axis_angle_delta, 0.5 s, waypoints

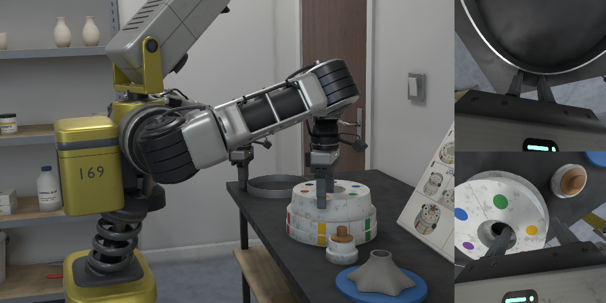R 469 12 106, 0 0 -100, -66 -75 0, 83. L 468 552 15, 0 0 -100, -62 -78 0, 27. Base. Camera -132 -1025 464, 32 93 -20, 94 -33 -4

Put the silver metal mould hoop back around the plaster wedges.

right position: -1.1 -2.3 3.5
left position: 0.2 -1.8 3.5; rotation: 0.08 -0.05 -1.00 3.0; gripper: 1.4
base: 0.0 0.0 0.0
